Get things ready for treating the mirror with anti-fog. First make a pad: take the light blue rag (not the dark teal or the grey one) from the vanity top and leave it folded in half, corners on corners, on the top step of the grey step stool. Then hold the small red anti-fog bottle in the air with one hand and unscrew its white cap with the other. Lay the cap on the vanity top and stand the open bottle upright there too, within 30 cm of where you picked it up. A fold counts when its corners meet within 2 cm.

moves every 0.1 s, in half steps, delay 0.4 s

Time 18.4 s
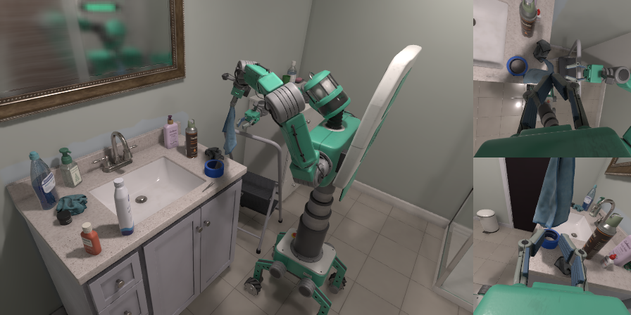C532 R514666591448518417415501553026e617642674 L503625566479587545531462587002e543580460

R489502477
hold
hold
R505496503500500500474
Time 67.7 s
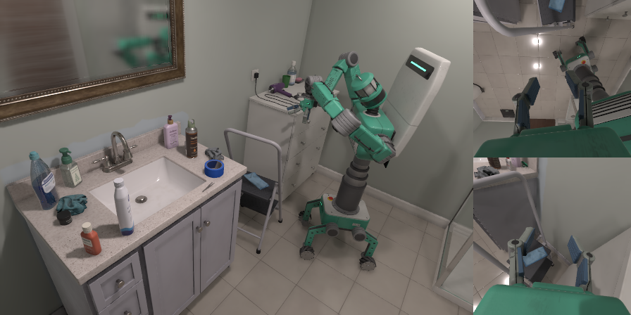C532 R599676691409542503503500600059e694596733 L610662623500600500542500591048e635628545

R504458502e494462499 L502458501e497462501
R502456501e494462499 L502456501e497460501
R502456501e494462499 L504456502e499460502
R502460501e491464500 L504460502e497462501
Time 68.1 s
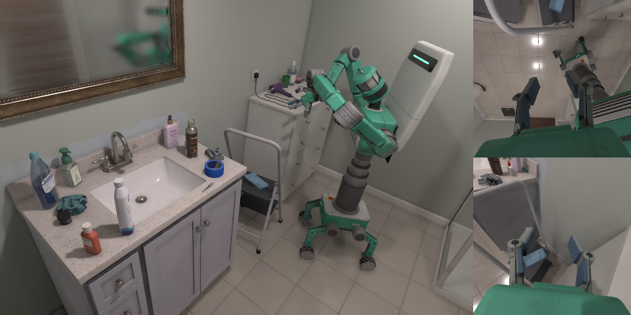C532 R599667690409542503503500600059e694587733 L610653623500600500542500591048e635619545

R502468501e487466500 L504468502e496468500
R502478501e487476500 L502476501e496478500
R502488501e491490500 Le497490501
Re496500500 L503494499
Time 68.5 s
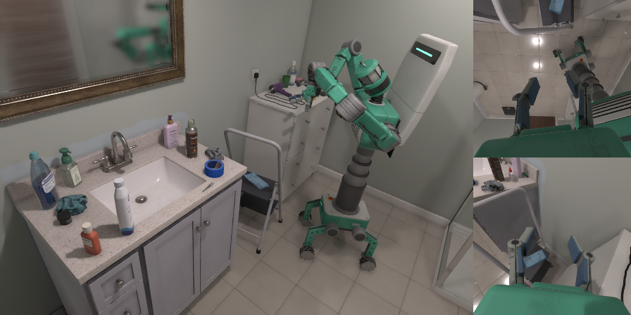C532 R599659691409542503503500600059e693578733 L610644623500600500542500591048e635610545

hold
R504494500
hold
hold
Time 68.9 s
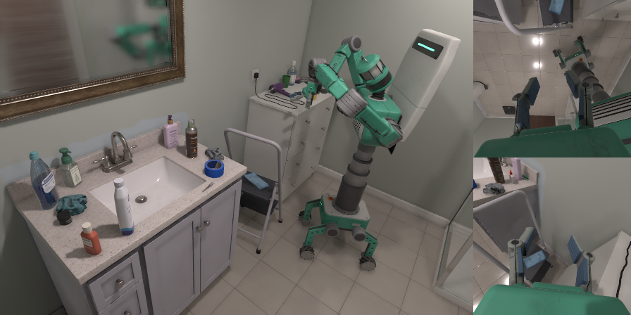C532 R599656691410543503503500600059e692575733 L610641623500600500542500591048e634606544

hold
B501503499
R502496501 B503507499
L501498498 B504512499
B505515498
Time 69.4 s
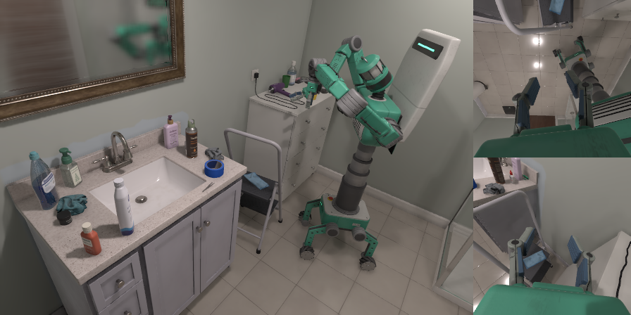C532 R599656690409542503503500600059e692575733 L610641623500600500542500591048e634606544

R502496492502500501500 B506519497
B507522497
B508525496
B510528496
